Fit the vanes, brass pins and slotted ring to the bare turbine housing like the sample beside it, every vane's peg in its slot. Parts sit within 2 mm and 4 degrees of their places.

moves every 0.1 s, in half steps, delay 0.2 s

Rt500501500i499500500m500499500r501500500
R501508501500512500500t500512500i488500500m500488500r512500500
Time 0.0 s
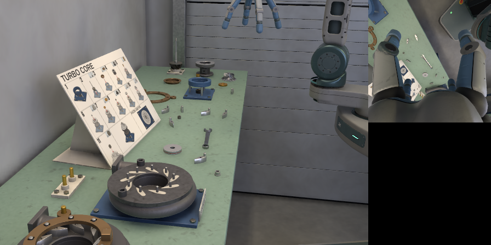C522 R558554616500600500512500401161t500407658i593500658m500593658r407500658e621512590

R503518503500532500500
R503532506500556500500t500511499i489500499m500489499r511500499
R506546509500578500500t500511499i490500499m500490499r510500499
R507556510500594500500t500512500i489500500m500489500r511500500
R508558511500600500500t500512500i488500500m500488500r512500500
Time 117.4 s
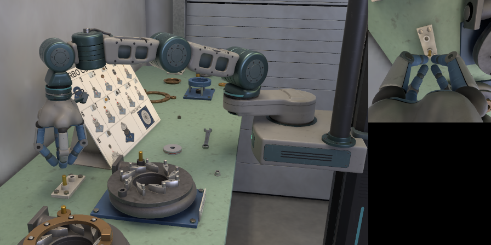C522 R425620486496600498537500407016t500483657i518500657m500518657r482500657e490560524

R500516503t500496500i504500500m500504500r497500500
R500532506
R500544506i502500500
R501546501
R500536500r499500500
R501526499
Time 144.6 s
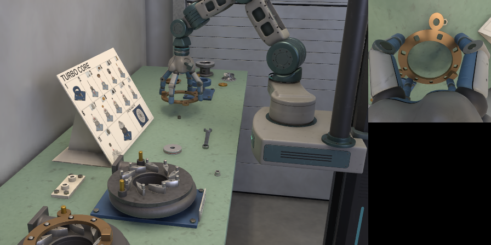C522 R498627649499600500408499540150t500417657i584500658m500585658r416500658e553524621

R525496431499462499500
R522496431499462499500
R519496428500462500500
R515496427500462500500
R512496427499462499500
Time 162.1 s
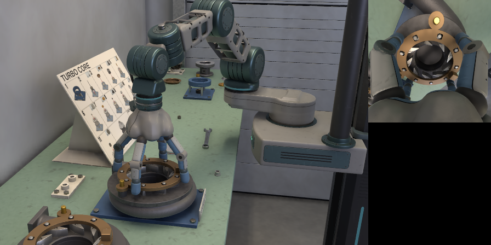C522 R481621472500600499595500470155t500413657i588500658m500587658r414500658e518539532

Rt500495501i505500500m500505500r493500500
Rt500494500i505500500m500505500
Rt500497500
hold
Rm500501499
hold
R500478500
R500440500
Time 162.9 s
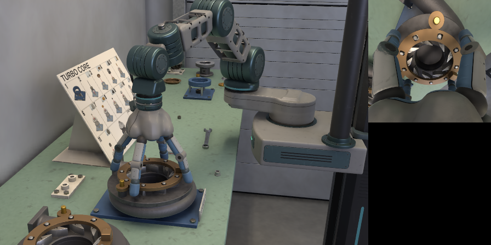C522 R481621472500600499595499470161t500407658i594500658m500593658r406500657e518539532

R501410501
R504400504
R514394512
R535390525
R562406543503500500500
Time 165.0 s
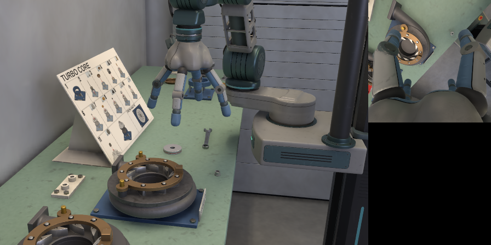C522 R503586488501600501595500470161t500407657i594500658m500593657r406500657e534520553

done
